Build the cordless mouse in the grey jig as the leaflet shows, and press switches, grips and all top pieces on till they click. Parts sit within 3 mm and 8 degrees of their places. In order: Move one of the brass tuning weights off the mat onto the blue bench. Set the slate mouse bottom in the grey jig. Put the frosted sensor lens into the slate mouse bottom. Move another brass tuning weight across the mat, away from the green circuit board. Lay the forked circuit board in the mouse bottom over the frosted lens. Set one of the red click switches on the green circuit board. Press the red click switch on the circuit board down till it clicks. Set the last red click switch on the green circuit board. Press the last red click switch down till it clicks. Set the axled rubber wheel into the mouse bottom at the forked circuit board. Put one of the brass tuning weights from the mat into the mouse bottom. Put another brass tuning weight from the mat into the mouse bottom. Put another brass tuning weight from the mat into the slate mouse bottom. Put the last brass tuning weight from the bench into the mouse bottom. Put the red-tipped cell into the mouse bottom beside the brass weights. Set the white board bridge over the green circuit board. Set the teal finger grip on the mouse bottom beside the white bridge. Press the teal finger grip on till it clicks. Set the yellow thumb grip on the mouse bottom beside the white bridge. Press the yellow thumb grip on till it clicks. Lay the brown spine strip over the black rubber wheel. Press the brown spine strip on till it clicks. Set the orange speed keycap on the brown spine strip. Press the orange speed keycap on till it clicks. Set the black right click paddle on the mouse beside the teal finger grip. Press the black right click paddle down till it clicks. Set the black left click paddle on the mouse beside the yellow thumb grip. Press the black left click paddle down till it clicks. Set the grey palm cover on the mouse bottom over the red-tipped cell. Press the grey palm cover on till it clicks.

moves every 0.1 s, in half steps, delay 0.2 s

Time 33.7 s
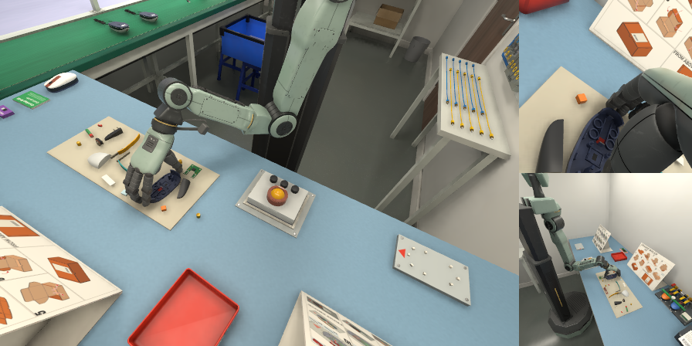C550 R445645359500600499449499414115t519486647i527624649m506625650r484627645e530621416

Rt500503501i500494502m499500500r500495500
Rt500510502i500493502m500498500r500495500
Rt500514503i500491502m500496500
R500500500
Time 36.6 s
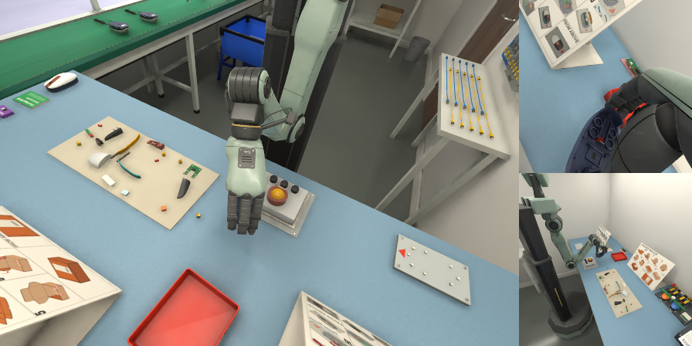C550 R509618329497600500507500400114t519488648i527622649m505621650r484615645e537621410

R613500465499474498500
R614500467499472498500
R616502468499472498500
R617504470497472499500
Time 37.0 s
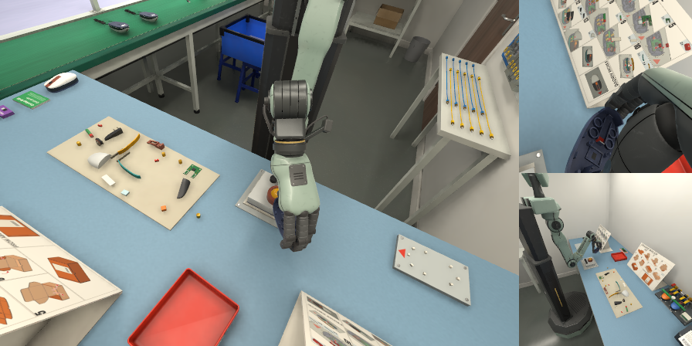C550 R534618321496600500527501404114t519488648i527622649m505621650r484615645e540621407

R618504471497472499500
R617506476499474498500
R617506476499474498500
R618508478499472498500
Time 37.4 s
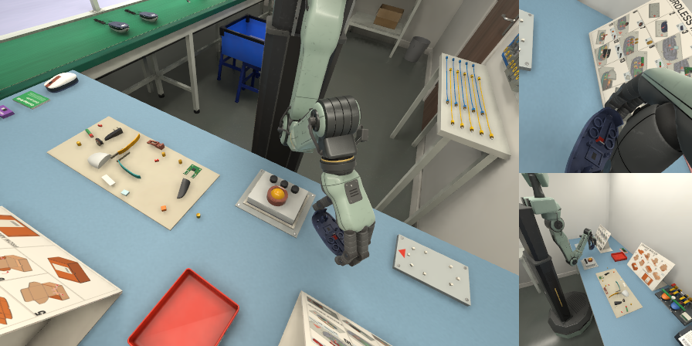C550 R560618315496600499547501412114t519488648i527622649m505621650r484615645e544620401

R619510481499472498500
R618512484499474498500
R617516487499474498500
R618518489499472498500
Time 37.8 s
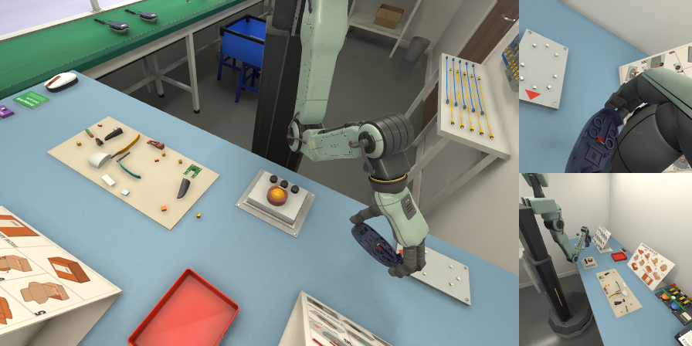C550 R586620310495600499564502423114t519488648i527622649m505621650r484615645e551618395

R619522490497472499500
R617528491497474497500
R614536494499474496500
R604544498499476498500
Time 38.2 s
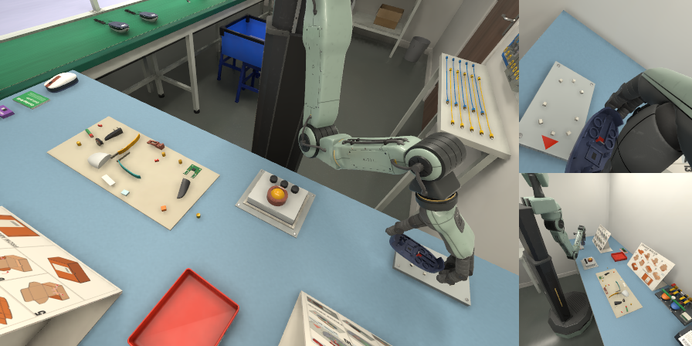C550 R609623308495600498577502436114t519488648i527622649m505621650r484615645e559615389

R573548500499482498500
R540544499499490498500
R516526498t501514504i499490502m501496500
hold
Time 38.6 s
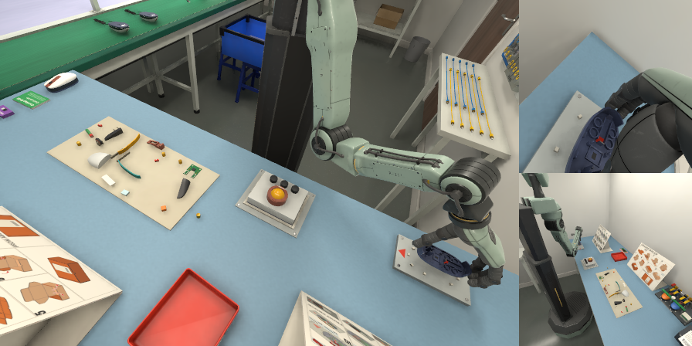C550 R633633308496600497588502452114t519488648i528622649m505621650r484615645e567613385

R498502501
hold
R500502500
R496512500497500499500
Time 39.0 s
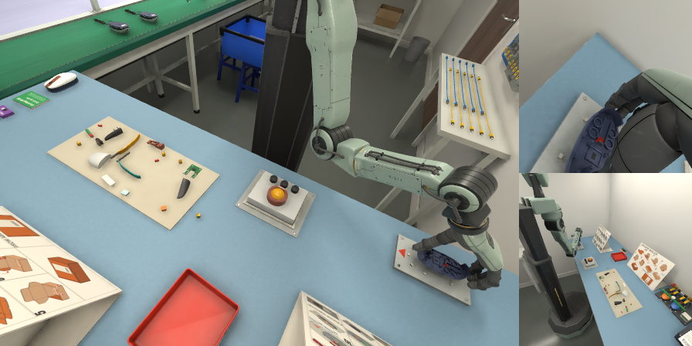C550 R635636308497600497588501453115t520487648i527622649m505621650r484615645e567613386

R492522501
R493522503
R496518501
R500514500
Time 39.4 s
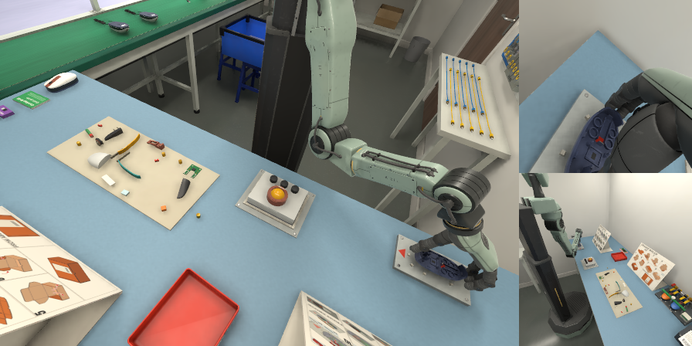C550 R635639308497600495588500453115t520487648i527622649m505621650r484615645e566614388

R502510499
R500508500
hold
R500502500
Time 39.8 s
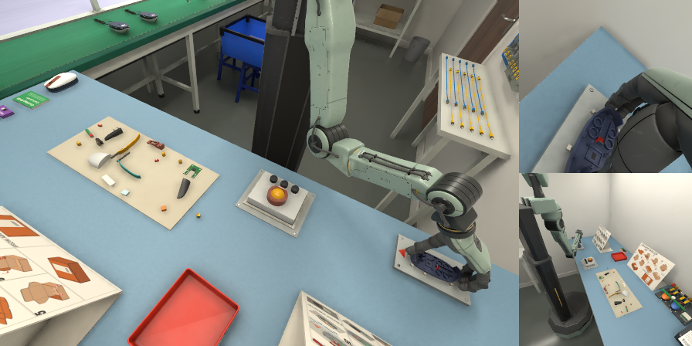C550 R634642308497600495588500453115t520487648i527622649m505621650r484615645e565615389

hold
hold
Rt500511503i499493502m500498500
Rt500503501i500498501m500499500
